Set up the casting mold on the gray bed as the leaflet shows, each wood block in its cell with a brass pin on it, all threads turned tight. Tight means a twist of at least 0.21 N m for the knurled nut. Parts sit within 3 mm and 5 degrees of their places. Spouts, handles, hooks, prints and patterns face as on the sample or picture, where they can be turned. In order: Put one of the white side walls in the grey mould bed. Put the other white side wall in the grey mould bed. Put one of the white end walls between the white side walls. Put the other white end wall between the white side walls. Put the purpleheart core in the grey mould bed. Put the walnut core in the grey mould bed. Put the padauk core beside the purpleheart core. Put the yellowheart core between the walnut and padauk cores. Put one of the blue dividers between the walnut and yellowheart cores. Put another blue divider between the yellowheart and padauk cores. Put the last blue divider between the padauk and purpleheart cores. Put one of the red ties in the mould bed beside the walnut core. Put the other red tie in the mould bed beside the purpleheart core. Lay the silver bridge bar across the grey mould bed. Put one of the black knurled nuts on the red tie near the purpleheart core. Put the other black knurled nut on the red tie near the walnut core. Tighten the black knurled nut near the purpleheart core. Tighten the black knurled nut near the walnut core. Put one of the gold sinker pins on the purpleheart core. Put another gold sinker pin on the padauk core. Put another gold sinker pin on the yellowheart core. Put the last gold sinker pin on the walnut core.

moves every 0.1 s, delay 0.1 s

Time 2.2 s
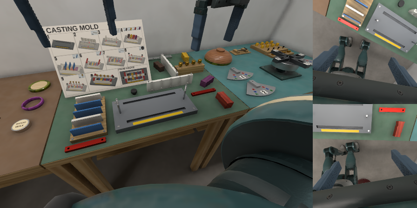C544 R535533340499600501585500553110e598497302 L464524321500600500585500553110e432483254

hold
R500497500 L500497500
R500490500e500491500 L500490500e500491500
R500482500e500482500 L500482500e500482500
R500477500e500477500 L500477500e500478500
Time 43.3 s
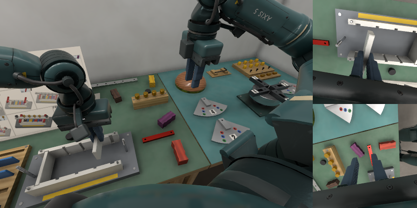C544 R526560335499600500528500404028e594534325 L460587305499600500403499477008e409502259

L504508500
hold
hold
hold
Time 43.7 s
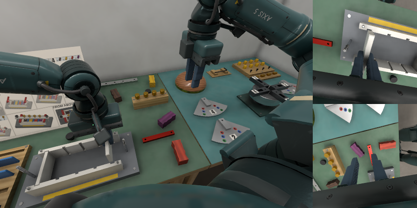C544 R526560335499600500528500404028e594534325 L464591305499600500404499470008e412503262

Re502496499 L501502500e501498503
L502505500e502499504
L501507500
L500508500
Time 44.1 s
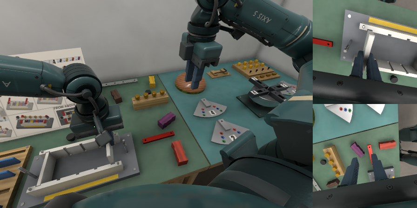C544 R526561335499600500528500404028e595535325 L464594305499600500404500471008e412504263

L500507500
L500506500
L500504500
hold
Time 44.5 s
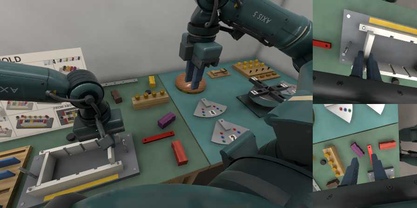C544 R526561335499600500528500404028e595535325 L464597305500600500404500471008e412506264

L500500500
hold
L500500500
L500505500
L500511500
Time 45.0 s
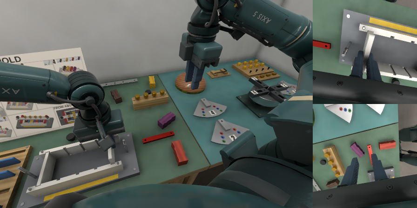C544 R526561335499600500528500404028e595535325 L464597305499600500404499471008e413506264

L500517500
L500519500
L500515500
L500510500
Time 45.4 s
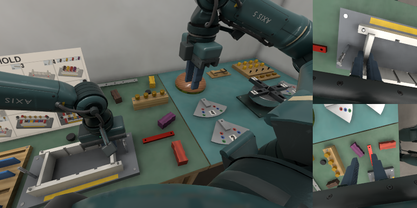C544 R526561335499600500528500404028e595535325 L464604305499600500404499471008e413509266

L500505500
L500501500500501500515
L500500500
hold
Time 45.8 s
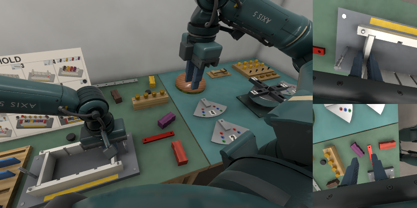C544 R526561335499600500528500404028e595535325 L464606305499600500404499471015e414511267

hold
hold
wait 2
R497507502500497500531 L500493500
R494516504500494500500 L500483500
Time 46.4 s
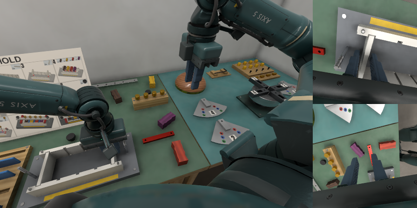C544 R526561335499600500529500404028e595535325 L464606305499600500404499471023e414511267

R488530506500490500500 L499468499
R483542509500485500500 L495455497
R478553512500481500500 L486449490
R476558513500480501500 L475450482
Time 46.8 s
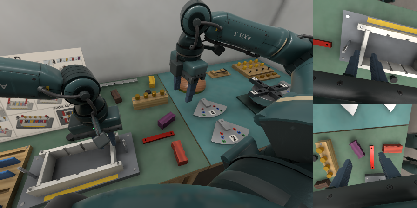C544 R520576339500600499545500411059e593538327 L463590304499600500404500471023e411504262

R479557511500483501500e487513509 L464460473
R484550508500487500500 L457471467
R490538505501491500500 L452477464e465492445
R495524502 L450480463e467497441
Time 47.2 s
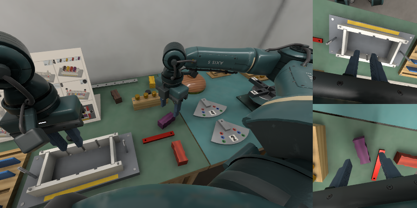C544 R512599343500600499565499424059e586544331 L447574291500600500404500471023e398496244

R499510501500499501500 L451481463e470504439
L450481462
R500500500 L450481463500500500500
L450482463
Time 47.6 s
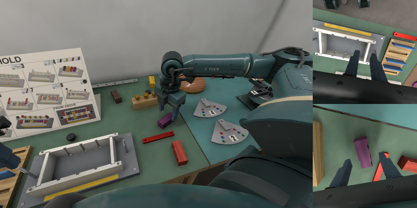C544 R512604344499600499567500425059e586546332 L425566276500600501404500471023e385498217

L450482463
L450482464e493527446
L453488466e497527454
L461496471
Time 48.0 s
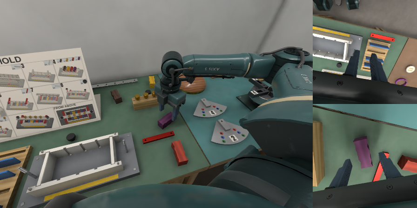C544 R512604344499600499566500425059e586546332 L404558260500600501404501471023e378509191

L474504481
L486510491
L494508497
hold
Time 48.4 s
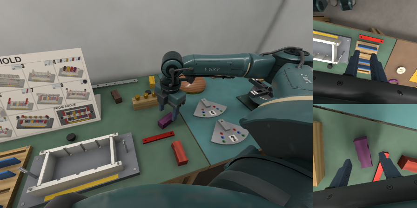C544 R512604344499600499566500425059e586546332 L394560253500600501404500471023e378519180

L499501500500500501500
hold
L500500500
R500501500
R499505501
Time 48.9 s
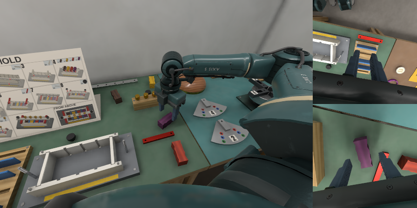C544 R512604344499600499566500425059e586546332 L394560252499600501404500471023e378520180

R499510501
R499516501
R499520501
R499519500
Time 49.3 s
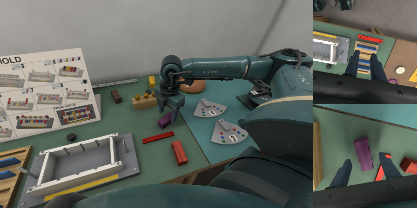C544 R511607344499600499566500425059e585547332 L394560252499600500404500471023e378520180

R500514500
R500507500
hold
hold
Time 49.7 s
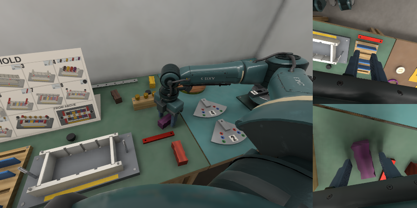C544 R511614344499600499566500425059e584550332 L394560252499600500404500471023e378520180

R500499500500500500460
R500499500500500500460
R500500500500500500460
R500500500500500500460
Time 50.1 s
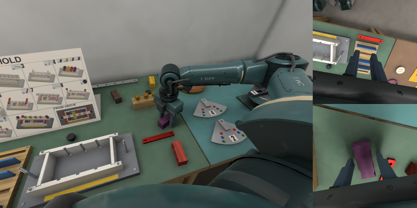C544 R511614344499600499566500425049e584549332 L394560252499600500404499471023e378520180

R500500500500500500460
hold
hold
hold
R500493500
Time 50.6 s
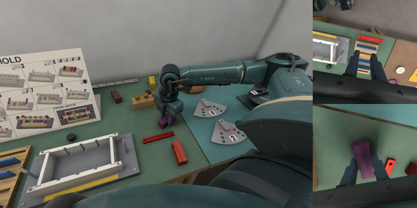C544 R511614344499600499566500425032e584550332 L394560252499600500404499471023e378520180

R498483499
R492470494501496500500
R484461488500490499500
R472460479500483499500
